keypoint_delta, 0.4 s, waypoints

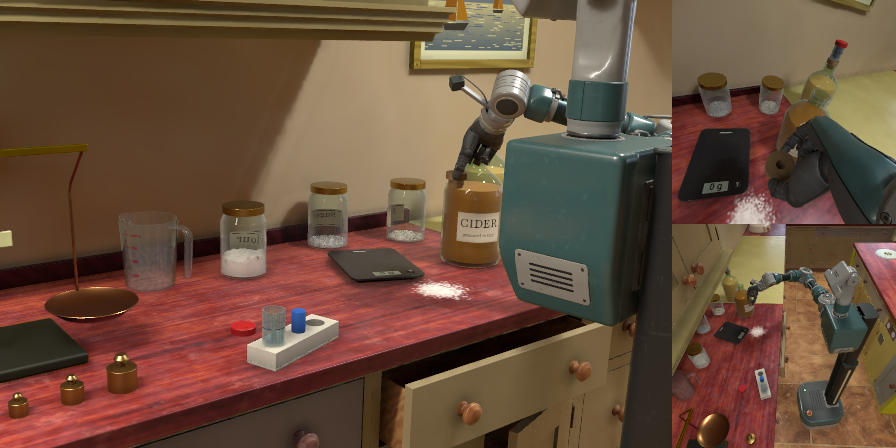R 263 285 1629, -39 92 8, 18 -1 98, 24, tips 15 20 124, 15 72 125, 6 45 63, -10 43 56, -22 42 51. Base. Camera 1452, 1 24 97, 100 -3 0

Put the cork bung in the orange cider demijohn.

R560468568503501525503501494t500515497i502486497m500500500r500499500l500500500 B500500500
